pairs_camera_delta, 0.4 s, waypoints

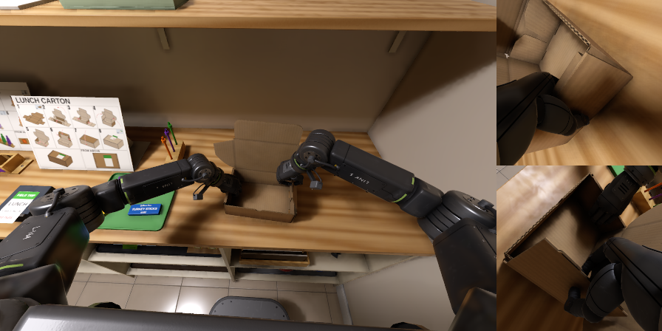R 142 62 607, 38 50 78, -91 6 41, 0, tips 14 24 91, 17 36 88, 5 37 56, -9 37 52, -18 34 46. L -73 105 702, -13 39 91, -98 -18 -7, 3, tips 12 -38 103, 18 -53 103, 4 -54 103, -11 -54 101, -23 -55 91. Base. Head 3 50. Camera 631, 0 -64 -77

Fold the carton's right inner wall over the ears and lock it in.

R: position x=+15 y=+2 z=+1 rotation rx=+0.5 ry=-2.7 rz=+2.3 thumb thumb_x=+0 thumb_y=+1 thumb_z=-1 index index_x=+0 index_y=+0 index_z=-1 middle middle_x=+0 middle_y=+0 middle_z=-1 ring ring_x=+0 ring_y=+0 ring_z=-1 little little_x=+1 little_y=+0 little_z=-1 | L: position x=+0 y=+6 z=+6 rotation rx=-0.4 ry=-0.5 rz=+0.3 grip=-3 thumb thumb_x=+7 thumb_y=-37 thumb_z=-29 index index_x=-1 index_y=+16 index_z=-6 middle middle_x=+0 middle_y=+6 middle_z=-2 ring ring_x=+0 ring_y=+4 ring_z=-1 little little_x=+0 little_y=+0 little_z=+0 | base forward=+0 left=+0 turn_left=+0.0
